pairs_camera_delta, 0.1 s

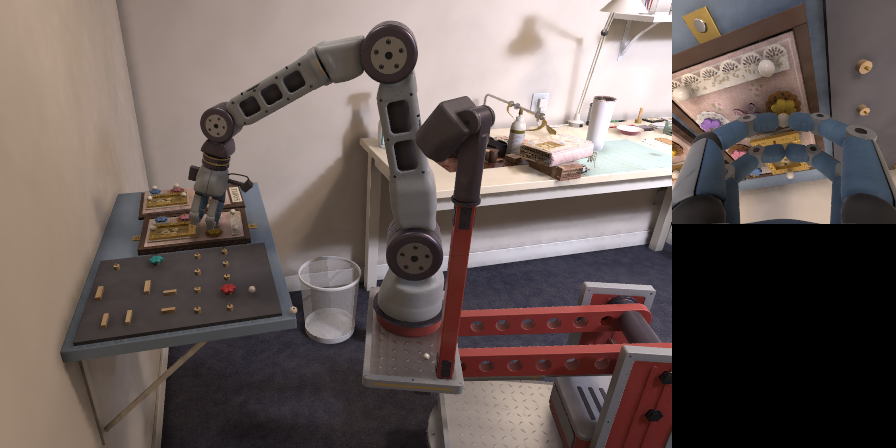R -307 0 1179, -26 87 42, -2 43 -90, 8, tips 19 -12 131, 18 12 131, -18 8 129, -18 -7 128. Base. Camera 1382, 0 -90 -44

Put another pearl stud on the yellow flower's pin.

position x=-1 y=+4 z=+2 rotation rx=+0.0 ry=+0.0 rz=+0.1 grip=-8 thumb thumb_x=+0 thumb_y=+3 thumb_z=-1 index index_x=+0 index_y=-4 index_z=-2 middle middle_x=+0 middle_y=+0 middle_z=+0 ring ring_x=+0 ring_y=+0 ring_z=+0 | base forward=+0 left=+0 turn_left=+0.0
